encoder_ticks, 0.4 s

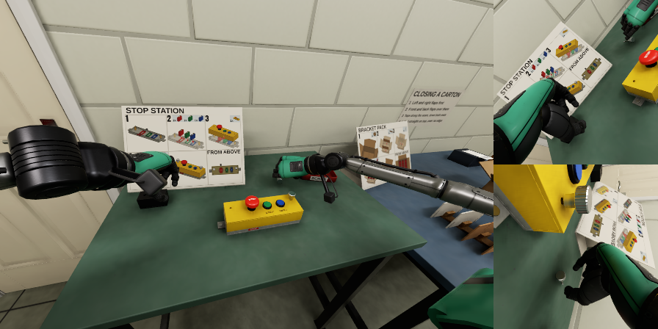R joints 79 83 -80 103 100 -27 -77, 581 -367 927, 68 -23 -70, 32 95 -1, 20, tips 15 22 125, 15 71 126, 7 43 74, -10 40 66, -22 39 59. L joints 109 48 -92 124 58 -57 54, 494 18 1029, 24 -11 -97, -80 54 -26, 16, tips 15 -25 124, 15 -69 125, 6 -44 74, -10 -40 66, -21 -39 60. Torso joints 225. Base. Camera 152 -33 1297, 78 -33 -53, -36 -93 5
2948,2997,1136,3224,3191,1744,1167,20,15,22,125,15,71,126,7,43,74,-10,40,66,-22,39,59,3290,2596,1001,3463,2705,1402,2667,16,15,-25,124,15,-69,125,6,-44,74,-10,-40,66,-21,-39,60,225,0,0,2048

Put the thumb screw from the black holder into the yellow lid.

2944,2994,1134,3220,3194,1750,1161,20,15,23,125,15,71,126,7,43,74,-10,40,66,-21,39,59,3290,2596,1001,3462,2705,1401,2667,16,15,-25,124,15,-69,125,6,-44,74,-10,-40,66,-21,-39,59,225,0,0,2048
